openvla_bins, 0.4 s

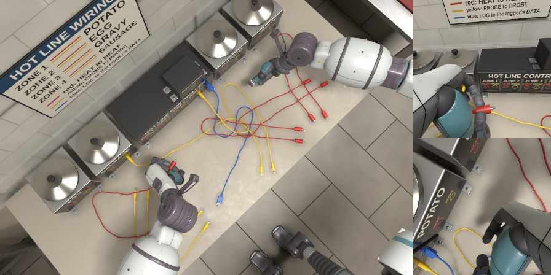R 165 -200 1223, -74 57 37, 30 -22 93, 12, tips 24 35 133, 26 81 135, 9 54 93. L -115 101 1090, 26 -16 95, 89 41 -17, 0, tips 25 -45 132, 30 -73 135, 9 -56 78. Base. Camera 1260, -2 -17 -98

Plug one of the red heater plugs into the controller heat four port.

128 128 128 128 128 128 26 128 128 128 128 128 128 128 128 128 158 71 132 120 130 46 0 128 128 128 128 129 127 128 128 128 128 128 128
